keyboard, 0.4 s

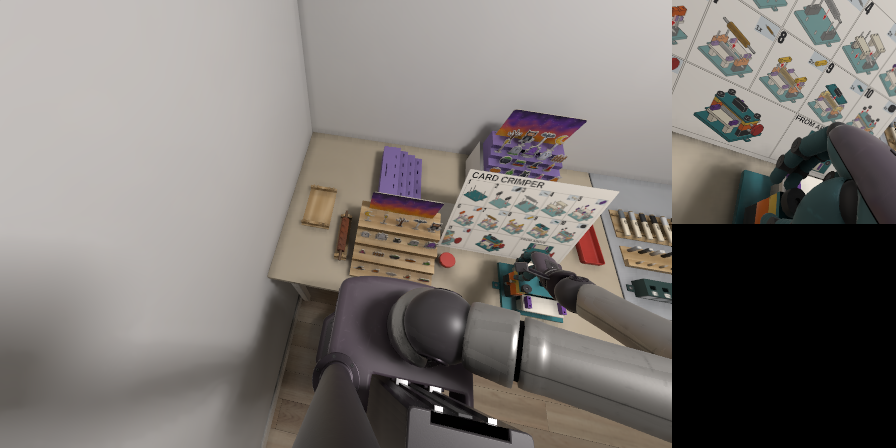R 568 767 202, 0 100 0, 48 0 88, 26, tips 16 27 125, 24 67 125, 6 69 126, -10 40 66, -22 39 60. Base. Camera 880, 0 90 43, 100 0 0

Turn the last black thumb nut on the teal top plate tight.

> d29 w12 x1 thumb -1 -1 0 middle 0 -1 -1
